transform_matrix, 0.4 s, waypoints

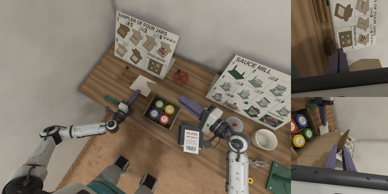R 609 -47 1034, 29 91 -31, 31 21 93, 17. L 596 205 851, 97 0 -24, 24 0 97, 2. Base. Camera 382 -29 1624, 25 22 -94, 50 -86 -6
right matrix: -0.905 0.309 0.291 0.609 0.365 0.214 0.906 -0.047 0.218 0.927 -0.306 1.034; gripper: 0.017
left matrix: 0.002 0.238 0.971 0.596 1.000 -0.002 -0.002 0.205 0.002 0.971 -0.238 0.851; gripper: 0.002
base: 0.000 0.000 0.000

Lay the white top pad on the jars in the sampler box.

right matrix: -0.953 0.070 0.296 0.602 0.303 0.301 0.904 -0.047 -0.025 0.951 -0.308 1.021; gripper: 0.016
left matrix: 0.003 0.207 0.978 0.518 1.000 0.000 -0.003 0.188 -0.001 0.978 -0.207 0.882; gripper: 0.000
